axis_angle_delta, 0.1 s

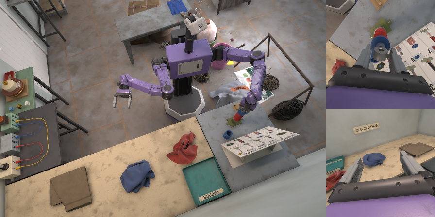R 385 -561 319, 97 -24 -10, -24 -97 4, 94. L 559 286 240, 1 0 -100, 66 75 0, 46. Base. Camera 995 -277 1488, -41 0 -91, 17 98 -8

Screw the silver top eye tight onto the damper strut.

right position: 0.0 0.0 0.0
left position: 0.0 0.0 0.0; rotation: 0.17 0.06 -0.98 0.1; gripper: 0.0
base: 0.0 0.0 0.0
